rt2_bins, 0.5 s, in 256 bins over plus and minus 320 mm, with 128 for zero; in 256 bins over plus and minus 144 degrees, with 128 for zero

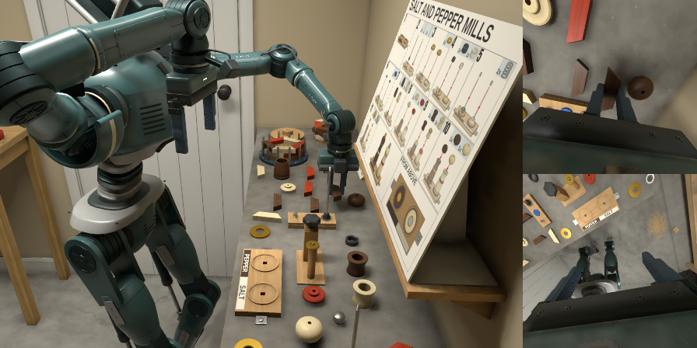R 301 -184 367, 0 0 -100, 0 -100 0, 110. L 517 242 57, 1 1 -100, 96 29 1, 23. Base. Camera 646 -853 662, -28 85 -45, 95 31 0

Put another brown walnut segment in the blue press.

0 128 128 128 128 128 128 0 115 151 143 128 128 105 255 128 128 128
